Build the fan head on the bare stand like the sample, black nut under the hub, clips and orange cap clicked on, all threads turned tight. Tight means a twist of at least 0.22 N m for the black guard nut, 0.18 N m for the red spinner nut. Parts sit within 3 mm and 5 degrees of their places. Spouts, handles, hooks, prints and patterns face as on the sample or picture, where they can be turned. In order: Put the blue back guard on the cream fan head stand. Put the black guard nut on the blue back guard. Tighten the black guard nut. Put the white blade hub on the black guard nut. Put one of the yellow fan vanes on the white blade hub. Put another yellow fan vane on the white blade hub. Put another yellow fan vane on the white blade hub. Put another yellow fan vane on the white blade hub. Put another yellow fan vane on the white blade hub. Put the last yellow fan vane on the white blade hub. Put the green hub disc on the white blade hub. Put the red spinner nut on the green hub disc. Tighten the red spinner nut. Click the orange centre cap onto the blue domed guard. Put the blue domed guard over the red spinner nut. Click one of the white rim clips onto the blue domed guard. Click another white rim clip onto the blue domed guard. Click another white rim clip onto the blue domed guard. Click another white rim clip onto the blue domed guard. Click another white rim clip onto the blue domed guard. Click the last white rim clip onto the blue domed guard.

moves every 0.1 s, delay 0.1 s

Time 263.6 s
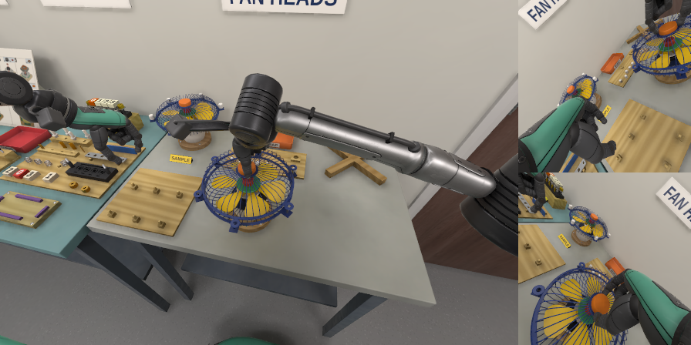C546 R492581337501600502490498599020t515524625i516573625m506545563r490543556l478542551e575550286 L418584352500600501437501422021t515478624i515428625m506457574r490460566l478461559e373530256 E513542

R500499500
hold
hold
hold
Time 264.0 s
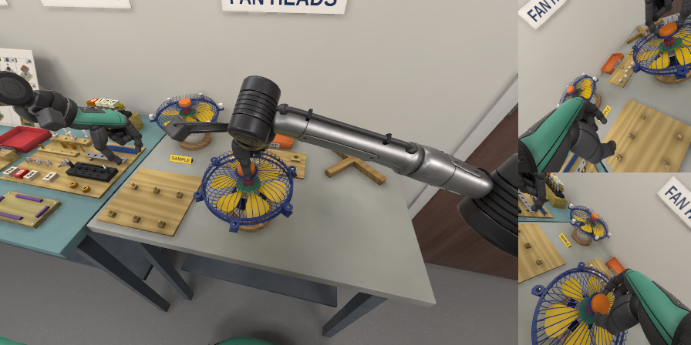C546 R492581337501600502490499599020t515524625i516573625m506545563r490543556l478542551e574550286 L418584352500600501437501422021t515478624i515428625m506457574r490460566l478461559e373530256 E513542

hold
hold
R501497500500501499500
R502494500
hold
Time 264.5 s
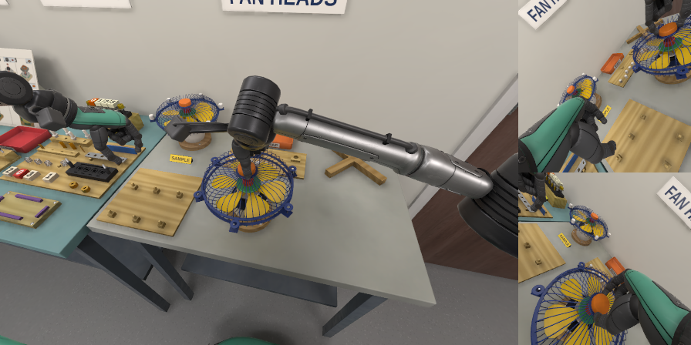C546 R492581337501600502490499600020t515524625i516573625m506545563r490543556l478542551e574550286 L418584352500600501437501422021t515478624i515428625m506457574r490460566l478461559e373530256 E513542

hold
hold
hold
hold
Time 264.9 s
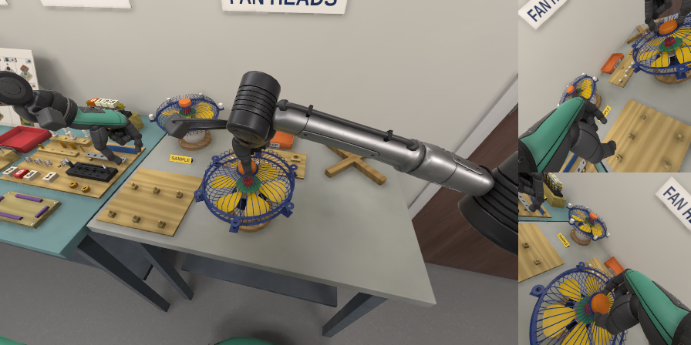C546 R492580337502600502490499600020t515524625i516573625m506545563r490543556l478542551e574550286 L418584352500600501437501422021t515478624i515428625m506457574r490460566l478461559e373530256 E513542

hold
hold
hold
R500500499500501500500t503514497
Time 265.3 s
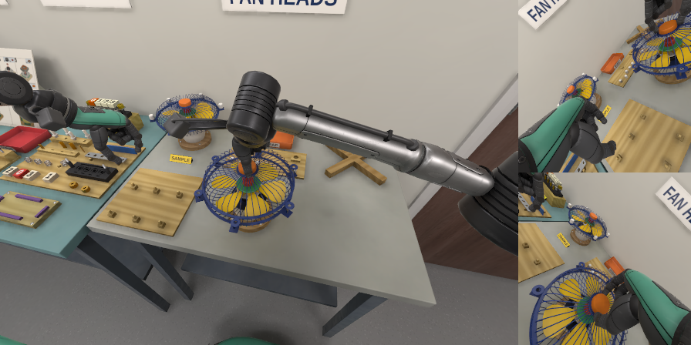C546 R492580337502600502490499600020t515524625i516573625m506545563r490543556l478542551e574550286 L418584352500600501437501422021t515478624i515428625m506457574r490460566l478461559e373530256 E513542

R499501499500502500500
R499503499500502500500
R500505500
R500505500499501500500
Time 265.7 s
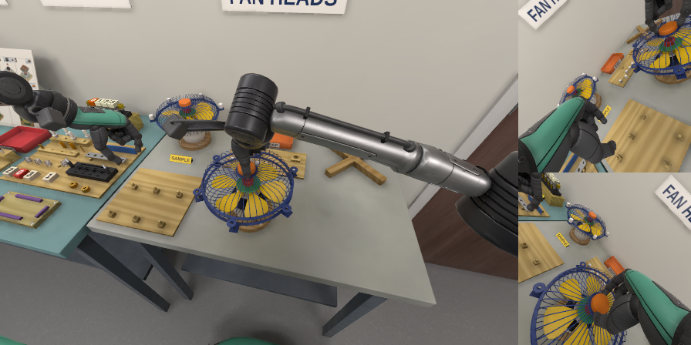C546 R492581337502600502493499600020t516524625i516573625m506545563r490543556l478542551e574550286 L418584352500600501437501422021t515478624i515428625m506457574r490460566l478461559e373530256 E513542

R500499500500500500500t500515497
R500499499
hold
hold
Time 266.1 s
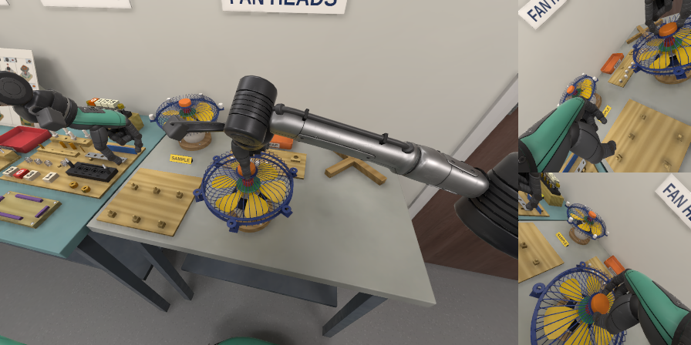C546 R492581337502600502493499600020t516524625i516573625m506545563r490543556l478542551e573550286 L418584352500600501437501422021t515478624i515428625m506457574r490460566l478461559e373530256 E513542

hold
hold
R500496500499501500500
R500494500499501501500
R500495500
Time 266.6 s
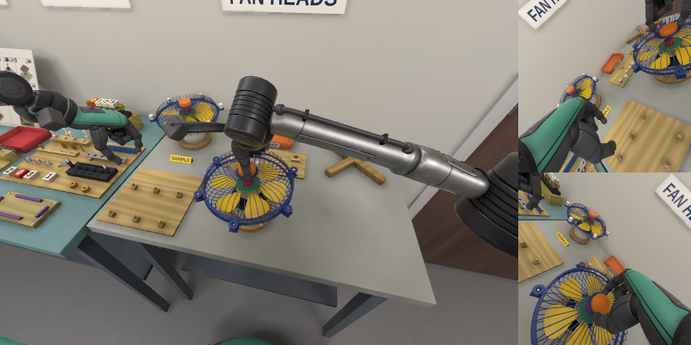C546 R492580337502600501494499600020t515524625i516573625m506545563r490543556l478542551e573550286 L418584352500600501437501422021t515478624i515428625m506457574r490460566l478461559e373530256 E513542

hold
hold
hold
R500500500
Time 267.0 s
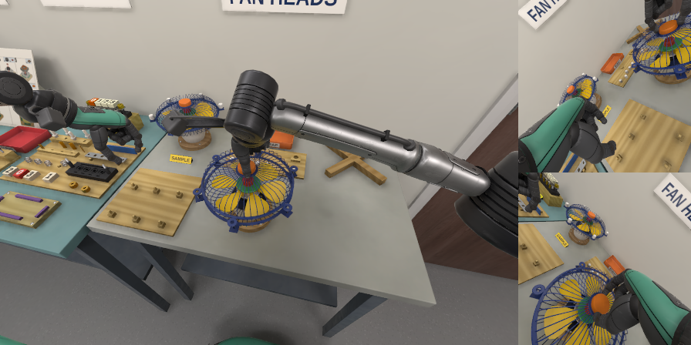C546 R492580337501600501494499600020t515524625i516573625m506545563r490543556l478542551e573550286 L418584352500600501437501422021t515478624i515428625m506457574r490460566l478461559e373530256 E513542

R500501500500499500500
R500503500
R501504500
R501505500
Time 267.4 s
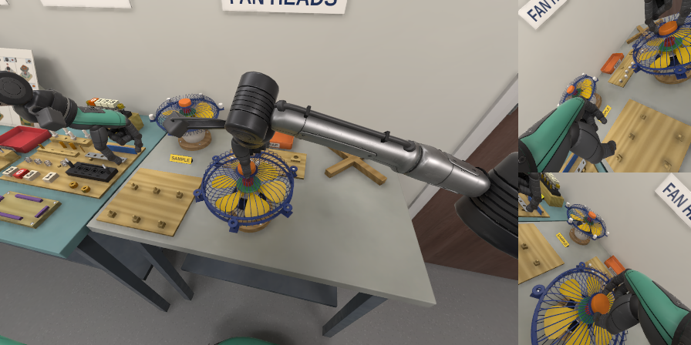C546 R492581337501600501493499600020t515524625i516573625m506545563r490543556l478542551e574551286 L418584352500600501437501422021t515478624i515428625m506457574r490460566l478461559e373530256 E513542

R500505500
R500505500
R500505499
R500505499
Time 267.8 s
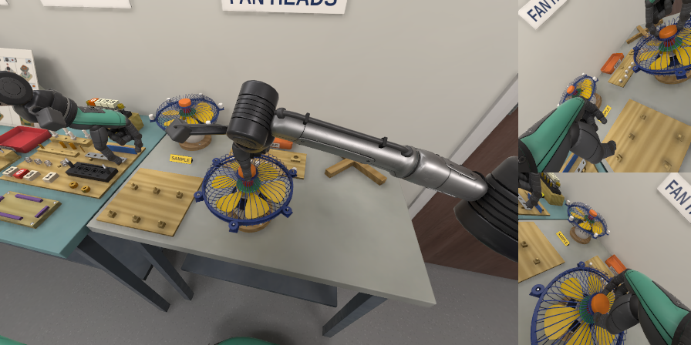C546 R492583337501600501493499600020t515524625i516573625m506545563r490543556l478542551e574552286 L418584352500600501437501422021t515478624i515428625m506457574r490460566l478461559e373530256 E513542

R500504500
hold
hold
R500499500
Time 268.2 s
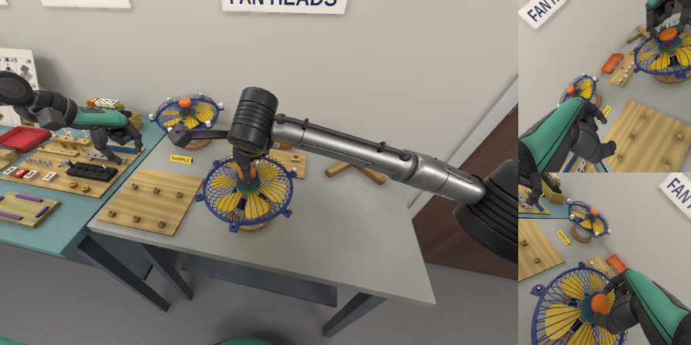C546 R492585337501600501493499600020t515524625i516573625m506545563r490543556l478542551e574552285 L418584352500600501437501422021t515478624i515428625m506457574r490460566l478461559e373530256 E513542

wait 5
Rt501508498i500492498
R501500500t500501500i500499500
Rt500499500i500501500
Rt500499500i500502500
Rt500498500i500502500
Rt500498500i500502500
Rt500491500i500506500m500499504r500499502l500498502
Rt500493500i500504500m500500506r500498506l500498505
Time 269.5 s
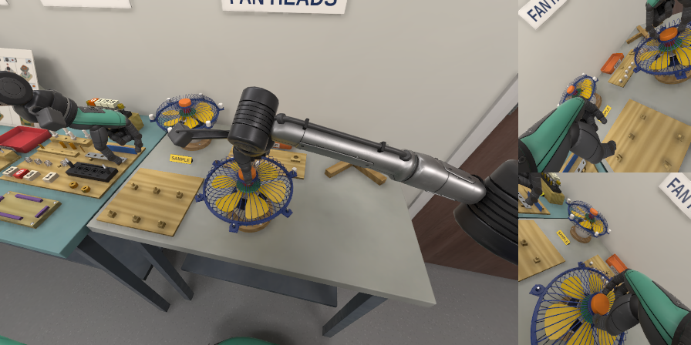C546 R492585337501600501493499600025t515520625i515576625m506545563r490543556l478541551e574552285 L418584352500600501437501422021t515478624i515428625m506457574r490460566l478461559e373530256 E513542

Ri500502500m500500506r500499504l500499504
Rm500500506r500497504l501500503
Rt500500499m500499505r500498504
Rl500500502
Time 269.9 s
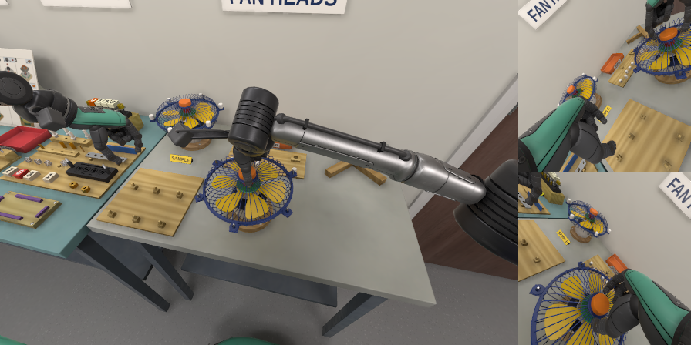C546 R492585337501600501493499600033t515514625i515579625m506544572r490539562l479540556e574552285 L418584352500600501437501422021t515478624i515428625m506457574r490460566l478461559e373530256 E513542

Rm500500502
Rr500500502l500500502
Rr500501502
R500497499l500500502 L503498502t500496500i500504500
R500492499l500500501 L510495506t501492499i501508499m500500499r500500499
R501488500 L521494513t500499500i500501500m500499500r500501500
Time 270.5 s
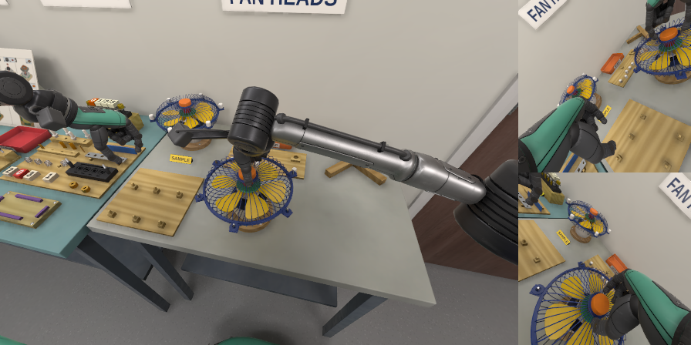C546 R492584337501600501493499600033t515514624i515579625m506544574r490540566l478540559e574552286 L419583353500600501437501422017t515476624i515430625m506457574r490460566l478461559e373531257 E513542

R502486500l501499501 L534497521t500496499i500504499r500500499
R508486499499499500500 L543501527t501483495i502516495m500500498r500500498l501500498
R521487496 L548504530t500499500i500502500m499500500r500499500l501500500
R536490491500498500500 L549507530t501490498i501509498m500500498r500500499l500500499
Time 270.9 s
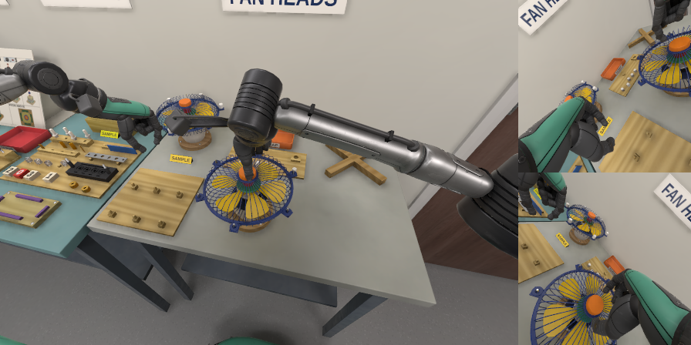C546 R493579337501600500492500600033t515514624i515579625m506544574r490540566l479539560e575550286 L432582361500600501437501422006t515469623i516438624m507456574r490460565l479461559e377534269 E513542

R549494487500498501500 L550510530501499500500t499510503i498490503m500500501r500500501l500500501
R557498485499498501500e551501471 L549514530m500500501r500500501
R559500484499497500500 L548520529e532512539
R559502484499497500500 L544526527
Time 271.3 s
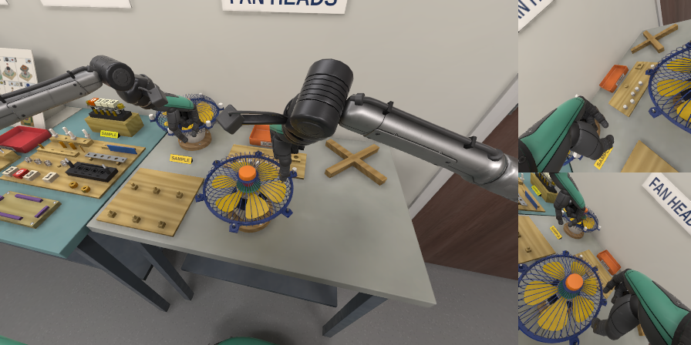C546 R513576332500600500490500599033t515514624i515579625m506544574r490540566l479539560e593551277 L453587374501600500438501422010t515470624i515435625m506456574r490460565l479461559e387541288 E513542

R558504485499497500500 L540532526
R558506485499497500500 L533539521
R558507485499498500500 L524541515
R556508485499498500500 L515538509501499500500
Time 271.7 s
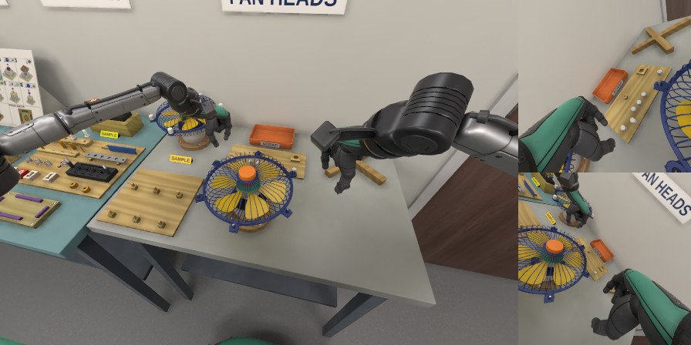C546 R539578325500600500485500599033t515514624i515579625m506544574r490540566l479539560e613551256 L471601385501600500438500422014t515474625i515433625m506456574r490460566l479461559e402547301 E513542

R551509486499498500500 L506529504
R542509489500498500500 L501518501
R528509492 L499508500
R516508496
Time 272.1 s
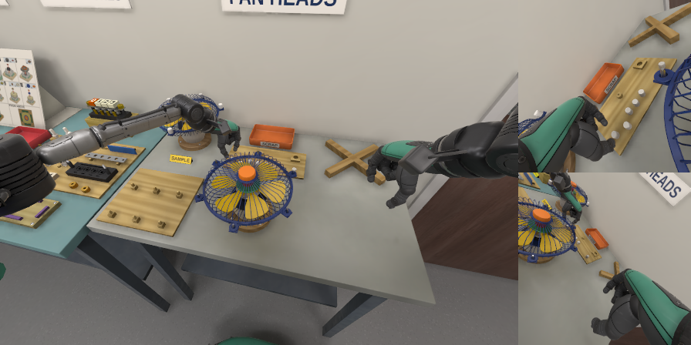C546 R561581319500600500482500598033t515514624i515579625m506544574r490540566l479539560e623546233 L475613388500600501438501421014t515474625i515433625m506456574r490460566l479461559e408553303 E513542

hold
R501501500499500500500
hold
L500500500
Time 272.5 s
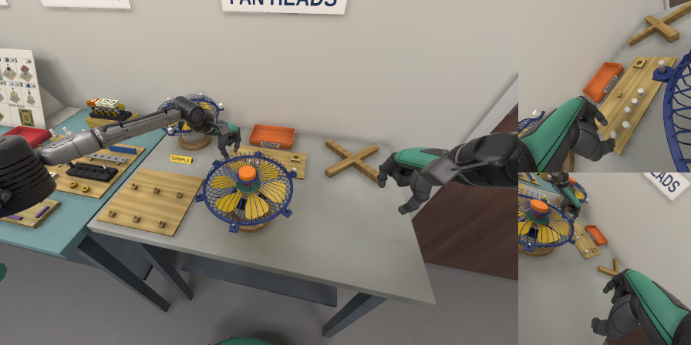C546 R565584318500600500481500598033t515514624i515579625m506544574r490540566l479539560e624545229 L475614388501600501438501421014t515474625i515433625m506456574r490460566l479461559e408553303 E513542

L500503500
L500510500
L500515500
L500514499e502502501
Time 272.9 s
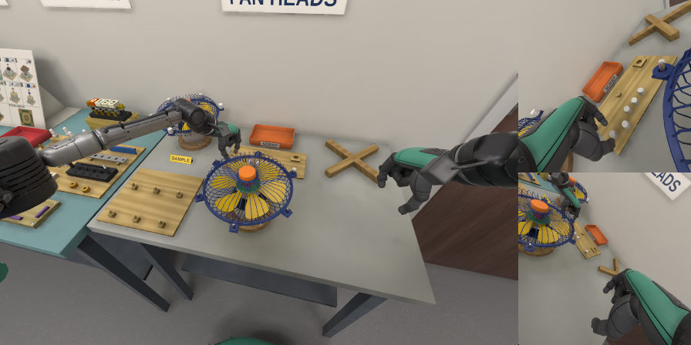C546 R565584318500600499481501598033t515514624i515579625m506544574r490540566l479539560e624545229 L475617388501600501438501421014t515474625i515433625m506456574r490460566l479461559e409554303 E513542

L500509500
L499504500
hold
hold
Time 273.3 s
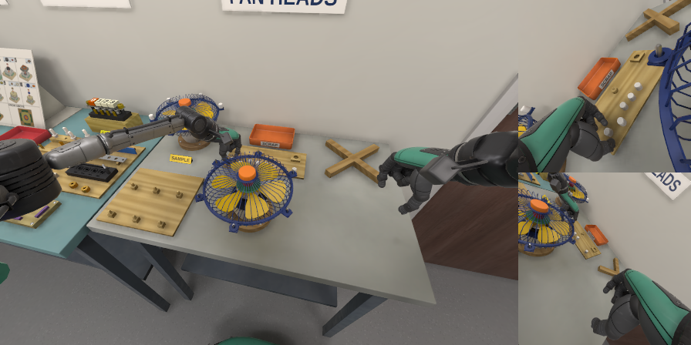C546 R565583318500600499481501598033t515514624i515579625m506544574r490540566l479539560e624545229 L475620388501600501438501421014t515474625i515433625m506456574r490460566l479461559e409554303 E513542

hold
Lt500493500i500505500
hold
Lt500494500i500506500
Lt500495500i501506500
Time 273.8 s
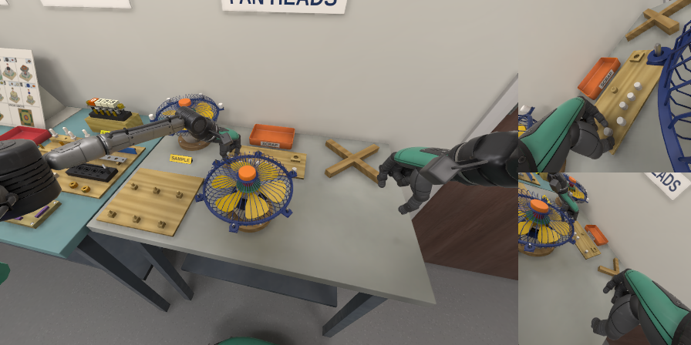C546 R565583318500600499481501598033t515514624i515579625m506544574r490540566l479539560e624545229 L475620388501600501438501421008t515469625i515436626m506456574r490460566l479461559e409554303 E513542

Lt500495500i501506500
Lt500498499i500503499
Lt501492497i501509497m500500499r500500499l500500499
Lt502485494i503515494m500500497r500500497l500500497
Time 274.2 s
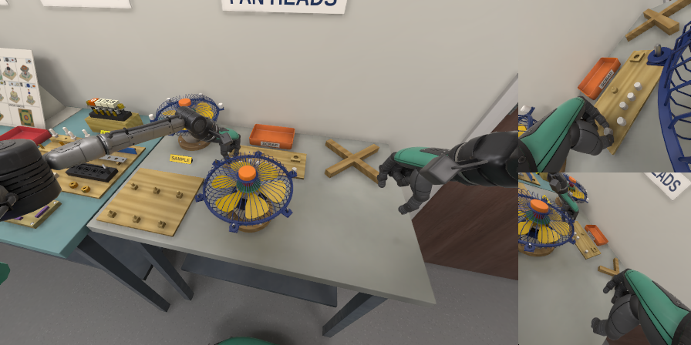C546 R565583318500600499481501598033t515514624i515579625m506544574r490540566l479539560e624545229 L475620388501600501438501421003t515467625i515440626m506456574r490460566l479461559e409554303 E513542

Lt502482494i503516494l501500497
Li503517494m500500497r500500497
Lm500500497r500500497l501499498
Lm500500497l500500498
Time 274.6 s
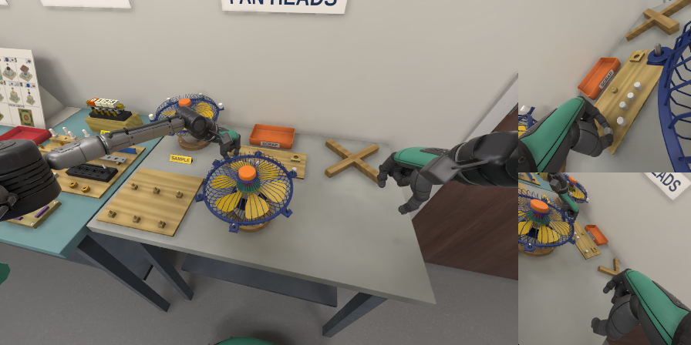C546 R565583318500600499481501598033t515514624i515579625m506544574r490540566l479539560e624545229 L475620388501600501438501421001t515465624i517441626m506456570r490460562l479461556e409554303 E513542

Lm500500497r500500497l500500498
L500496500m500500497l500500498
L500488499t503483494m500500497r500499497l500499498
L499478496
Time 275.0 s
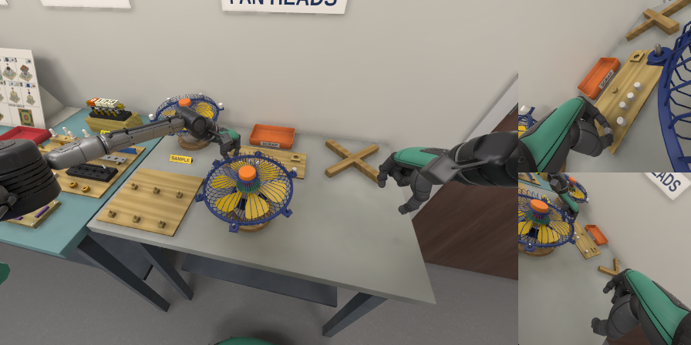C546 R565583318500600499481501598033t515514624i515579625m506544574r490540566l479539560e624545229 L475620388501600501438501421002t515465624i517441626m506456567r490460559l479460554e409554303 E513542

L498469490500501500500m500500497l500499498
L497462482500502500500r499499498
L495457473500502500500
L494457466499502500500
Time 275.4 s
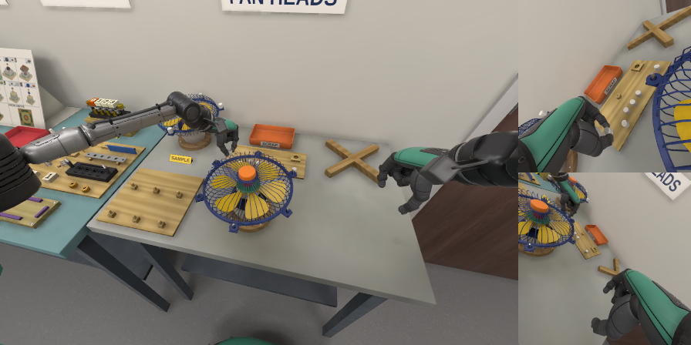C546 R565583318500600499481501598033t515514624i515579625m506544574r490540566l479539560e624545229 L474607383501600502437502422002t515465624i517441626m506456564r490459557l478459552e403550301 E513542

L494459461499503500500m500499499r500498499l500499499
L494465459499503500500e475482479
L493474460499503500500
L494486466499503500500
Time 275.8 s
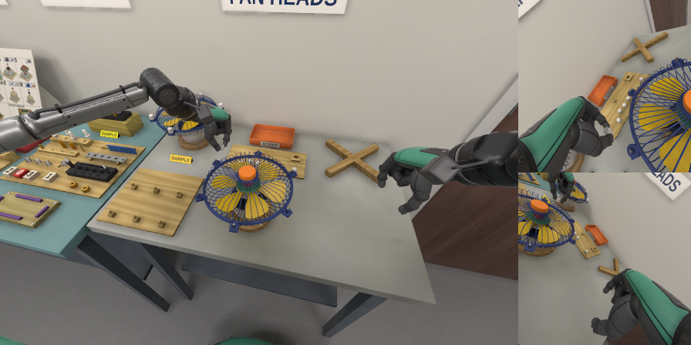C546 R565583318500600499481501598033t515514624i515579625m506544574r490540566l479539560e624545229 L471588365501600502434502425002t515465624i517441626m506455562r490457555l478458550e389541290 E513542

L496498478
L498506488
hold
hold
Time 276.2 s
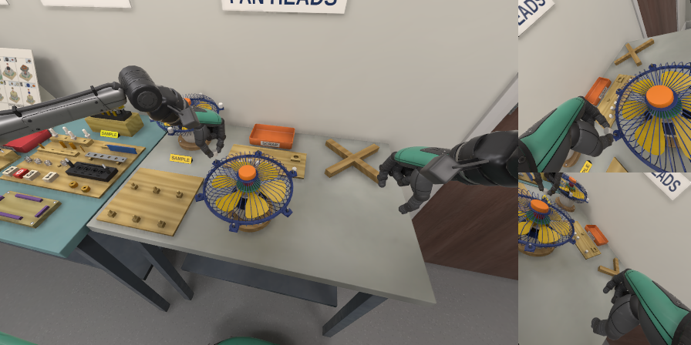C546 R565583318500600499481501598033t515514624i515579625m506544574r490540566l479539560e624545229 L470587357501600502433502426002t515465624i517441626m506455562r490457555l478458550e386540286 E513542

hold
hold
L500501499501500500500
L500503499503500498500
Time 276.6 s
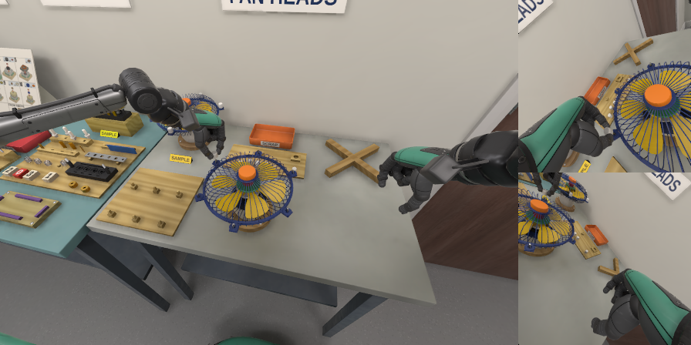C546 R565583318500600499481501598033t515514624i515579625m506544574r490540566l479539560e624545229 L470588357501600501433501426002t515465624i517441626m506455562r490457555l478458550e386540286 E513542

L499505499504500498500t504483494
L499506499
L500506500501500499500
L500505500
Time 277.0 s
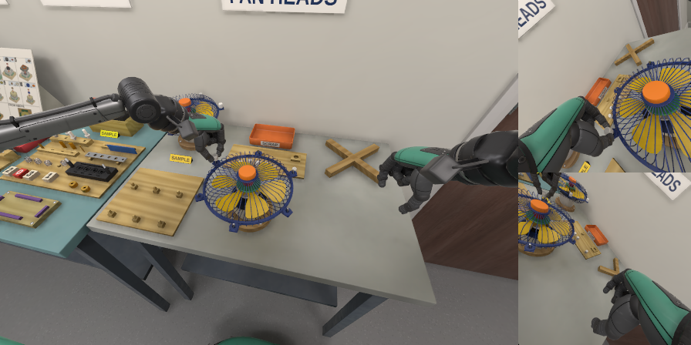C546 R565583318500600499481501598033t515514624i515579625m506544574r490540566l479539560e624545229 L470590356503600505433506426002t517465624i517441626m506455562r490457555l478458550e385541284 E513542

L500505500
L500505500
hold
hold
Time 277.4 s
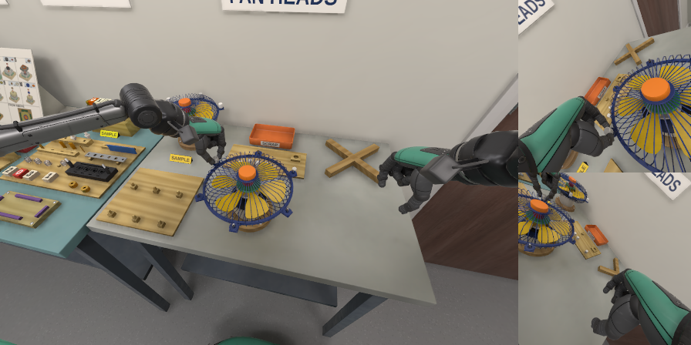C546 R565583318500600499481501598033t515514624i515579625m506544574r490540566l479539560e624545229 L470592357503600505433506426002t517465624i517441626m506455562r490457555l478458550e385541284 E513542

hold
Lt501489497i501511496
L500499500t500497499i500503499
Lt500501500i500499500
Lt500501500i500499500
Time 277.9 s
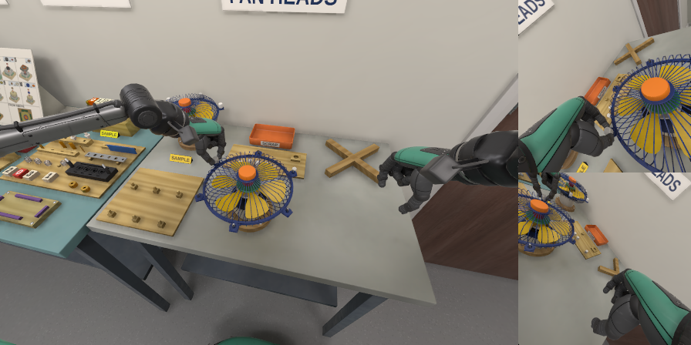C546 R565583318500600499481501598033t515514624i515579625m506544574r490540566l479539560e624545229 L470592357503600505433506426003t517466624i516441626m506455562r490457555l478458550e385541284 E513542

Lt500502500i500498500
Lt500502500i500498500
Lt500507500i500493500m500500502r500501502l500501501
Lt499505500i499494500m500503504r500504504l501502505
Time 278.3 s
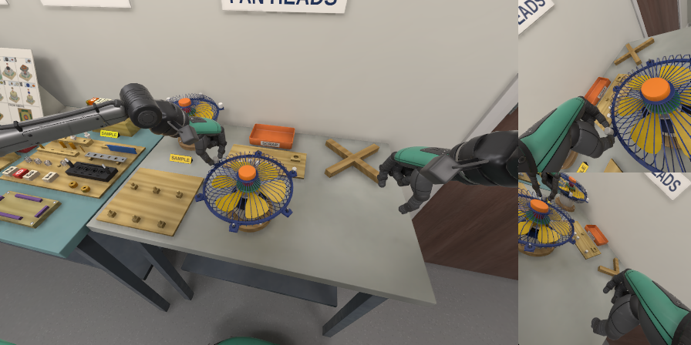C546 R565583318500600499481501598033t515514624i515579625m506544574r490540566l479539560e624545229 L470592357503600505433506426007t516469624i516437626m506455562r490457556l478458550e385541284 E513542

Lt499504500m500501506r500501505l500502504
Li499499500m500500506r500501503l501502506
L500494500m500500503r500499504
L500486500m500500502r500500504l501500504
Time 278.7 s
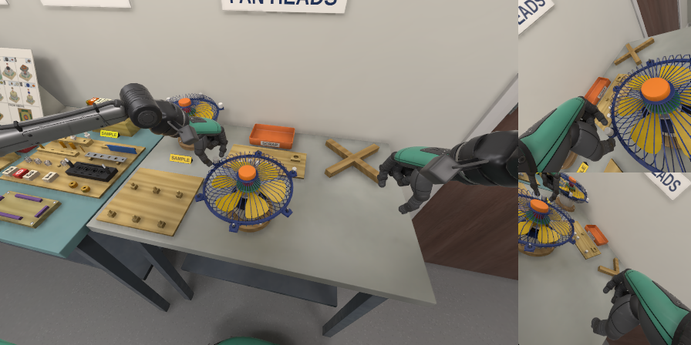C546 R565583318500600499481501598033t515514624i515579625m506544574r490540566l479539560e624545229 L470592357503600505433506426014t516473624i515432626m506456569r490459561l478461556e385541284 E513542

L495486496498500501500m500500502l500500502
L488493489496500502500m500500502r500500502
L488500489496500502500m500500502r500500502
L494503495m500500502
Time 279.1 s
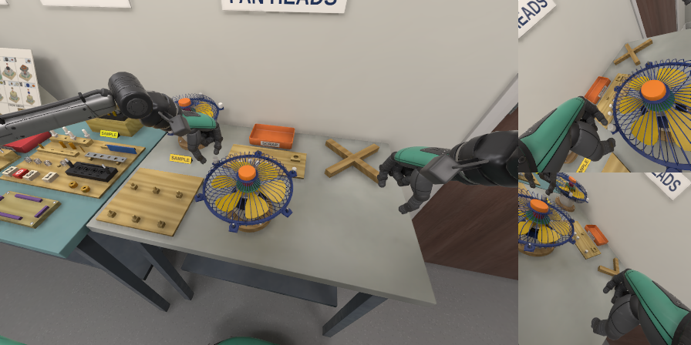C546 R565583318500600499481501598033t515514624i515579625m506544574r490540566l479539560e624545229 L466588353501600502433502426014t516474624i515432626m506457572r490459565l478461559e383539282 E513542

L498507498m500500502r500501501
L499510499m500500502
L499512498
L498517498
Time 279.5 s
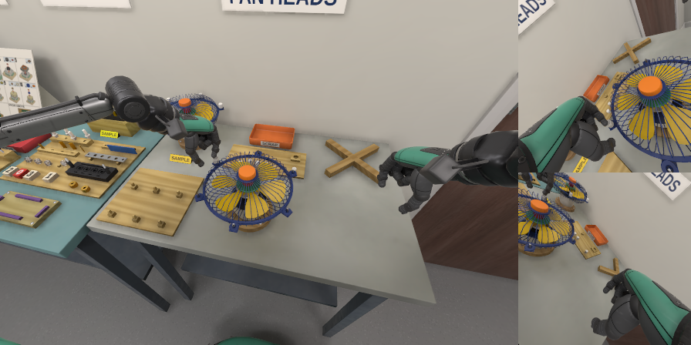C546 R565583318500600499481500598033t515514624i515579625m506544574r490540566l479539560e624545229 L466589354502600503433503426014t516474624i515433625m507457574r490460566l478461559e382539281 E513542

L497518498
hold
hold
L499498500498500502500
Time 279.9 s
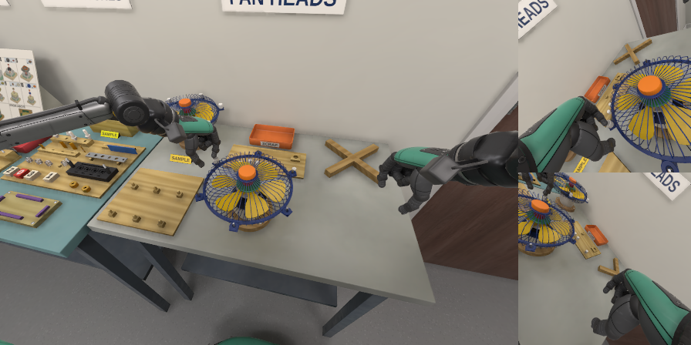C546 R565583318500600500481500598033t515514624i515579625m506544574r490540566l479539560e624545230 L466590354503600504433505426014t516474624i515433625m507457574r490460566l478461559e382539281 E513542

R500500502 L503482505499499501500
L513476522500494500500
L522485536499488500500e525502535
L527504545499485501500
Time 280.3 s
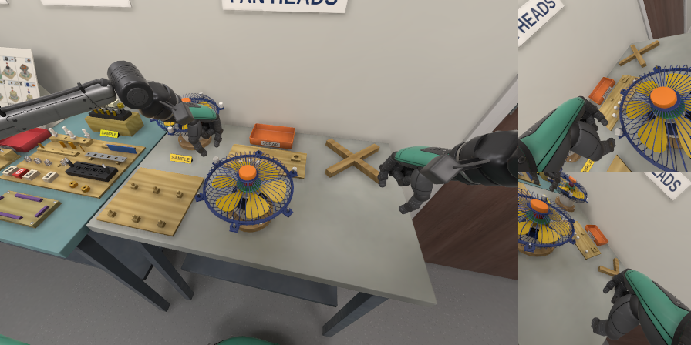C546 R565583318500600499481501598033t515514624i515579625m506544574r490540566l479539560e625545229 L469583359503600503438504422014t515474624i515432626m507457574r490460566l478461559e385539284 E513542

L527521547499485502500
L523537541499487501500
L518545533500489500500
L512548522500492500500
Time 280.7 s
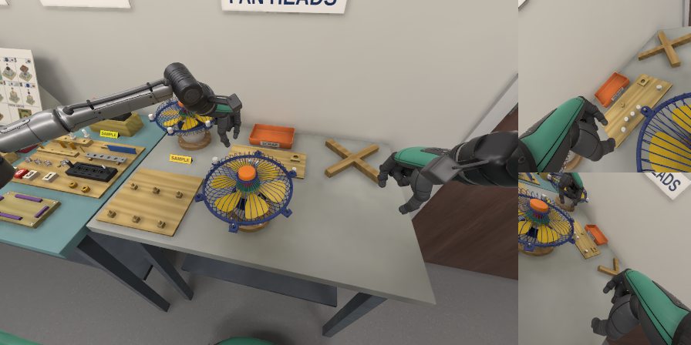C546 R565583318500600499481501598033t515514624i515579625m506544574r490540566l479539560e624545229 L480594377501600500455501411014t515474624i515432626m507457574r490460566l478461559e400544300 E513542

L507547512500495500500
L503538506
L501526502
L500513500
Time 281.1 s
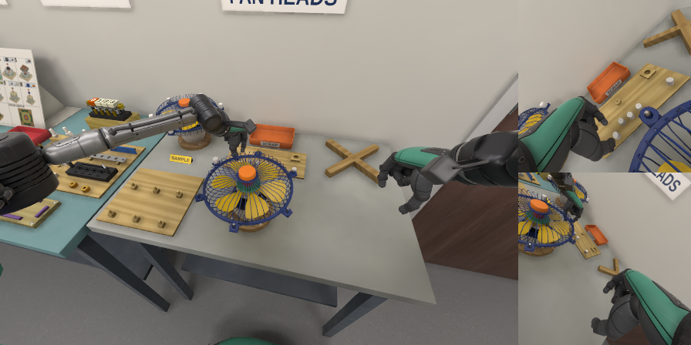C546 R565583318500600499481501598033t515514624i515579625m506544574r490540566l479539560e624545229 L483612383501600500460500408014t515474624i515432626m507457574r490460566l478461559e409552304 E513542

hold
hold
hold
L500507500e501499501
L499514500
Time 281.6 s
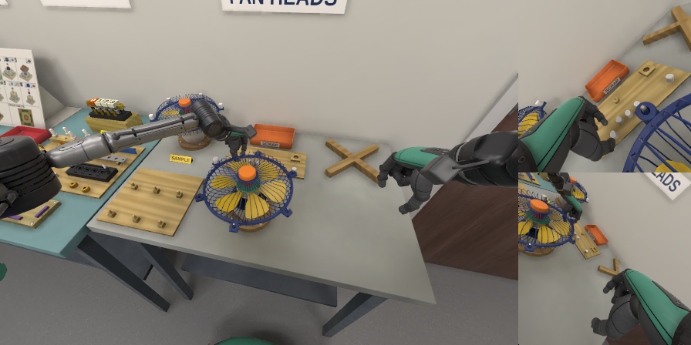C546 R565583318500600499481501598033t515514624i515579625m506544574r490540566l479539560e624545229 L483614383501600500460501408014t515474624i515432626m507457574r490460566l478461559e409553304 E513542

L500515500
L500512500
L500506500
hold
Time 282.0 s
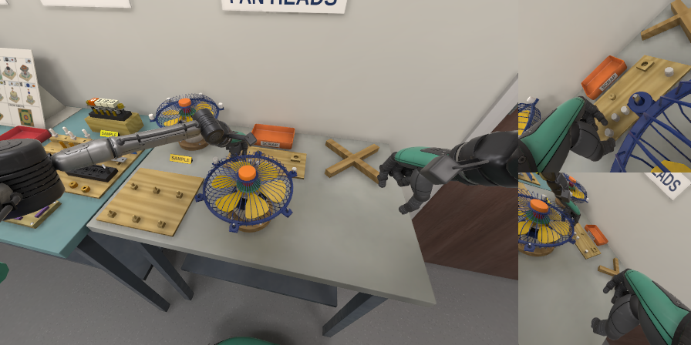C546 R565583318500600499481501598033t515514624i515579625m506544574r490540566l479539560e624545229 L483620383501600500460501408014t515474624i515432626m507457574r490460566l478461559e410555304 E513542

hold
Lt500497500i500505500
L500500500t499495500i500507500
Li500507499
Lt500495500i501508499
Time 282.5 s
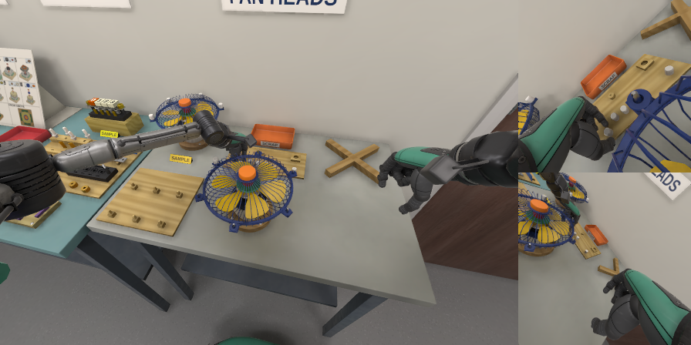C546 R565583318500600499481501598033t515514624i515579625m506544574r490540566l479539560e624545229 L483620383501600500460501408010t515471624i515436626m507457574r490460566l478461559e410555304 E513542

Lt500496500i501506500
Lt500498500i500503500
Lt501494498i501505498r500500499
Lt502487496i502511495m500500497r500500497l501499498
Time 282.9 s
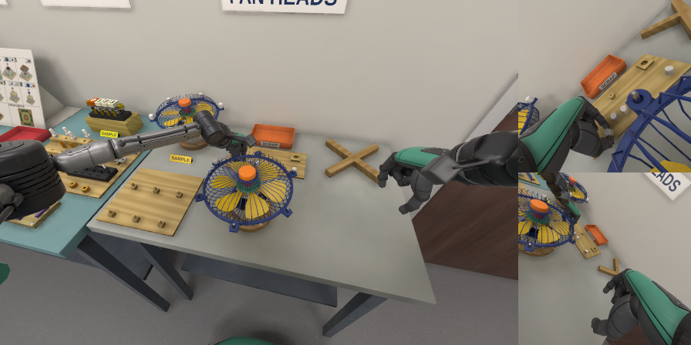C546 R565583318500600499481501598033t515514624i515579625m506544574r490540566l479539560e624545229 L483620383501600500460501408004t515468625i516441626m507457574r490460566l478461559e410555304 E513542

Lt502482494i503516494
Lt501484494m500500497r500500497l501499497
Lt501483494i502516494m500500497r500500497
Lt502484495m500500497r500500497l500500498
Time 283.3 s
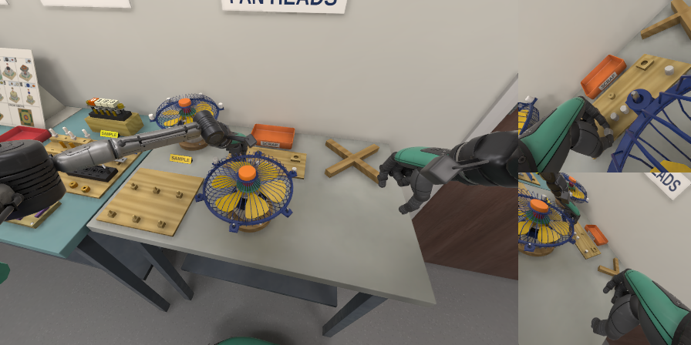C546 R565583318500600499481501598033t515514624i515579625m506544574r490540566l479539560e624545229 L483620383501600500460501408002t515466624i516442626m507457571r490460562l479460556e410555304 E513542

Li503517493m500500497r500500497l500500498
L500498500
L500491500m500500497r500499497l500499498
L499481499500501500500
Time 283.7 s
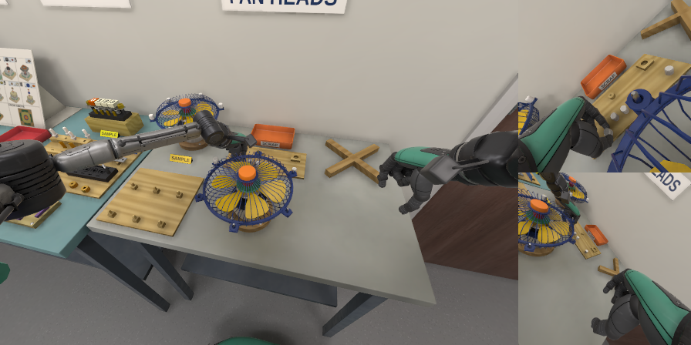C546 R565583318500600499481501598033t515514624i515579625m506544574r490540566l479539560e624545229 L483620383501600500460501408002t514467624i516443625m507456568r490460560l479460554e410555304 E513542

L499468496500504500500i502515494m500500497l500499498
L498458492500509500500t503483494m500500497r500499498l500499498
L495451485500518500500
L492451476500527500500m500499499r499499499
